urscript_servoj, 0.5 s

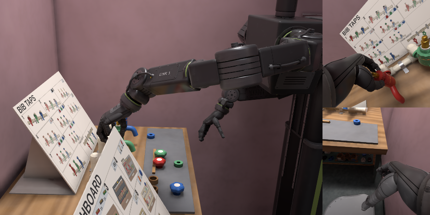R joints -54 3 10 136 24 -55 31, 207 -198 -24, -3 54 -84, 84 -44 -31, 81, tips 13 -10 103, 18 89 104, 3 90 105, -11 90 102, -24 88 86. L joints 91 40 -108 93 53 -54 70, 612 169 145, 0 0 -100, -100 0 0, 24, tips 13 -20 104, 20 -57 106, 5 -57 105, -8 -36 47, -19 -36 42. Torso joints 757. Camera 573 1100 570, -11 -94 -33, -99 10 3
servoj([-0.9427, 0.0447, 0.1717, 2.3770, 0.4183, -0.9617, 0.5367]) # right
rq_move(0) # right
set_thumb([0.013, -0.010, 0.103]) # right
set_index([0.018, 0.089, 0.104]) # right
set_middle([0.003, 0.090, 0.105]) # right
set_ring([-0.011, 0.090, 0.102]) # right
set_little([-0.024, 0.088, 0.086]) # right
servoj([1.5858, 0.6949, -1.8921, 1.6204, 0.9283, -0.9361, 1.2250]) # left
rq_move(178) # left
set_thumb([0.013, -0.020, 0.104]) # left
set_index([0.020, -0.057, 0.106]) # left
set_middle([0.005, -0.057, 0.105]) # left
set_ring([-0.008, -0.036, 0.047]) # left
set_little([-0.019, -0.036, 0.042]) # left
set_torso([0.757])

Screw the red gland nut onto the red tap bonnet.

servoj([-0.9403, 0.0447, 0.1703, 2.3698, 0.4180, -0.9574, 0.5348]) # right
servoj([1.5679, 0.7481, -1.8812, 1.4697, 1.5440, -0.6159, 0.0866]) # left
rq_move(228) # left
set_thumb([0.014, -0.043, 0.096]) # left
set_index([0.018, -0.046, 0.101]) # left
set_middle([0.005, -0.046, 0.101]) # left
set_little([-0.018, -0.036, 0.042]) # left
set_torso([0.759])
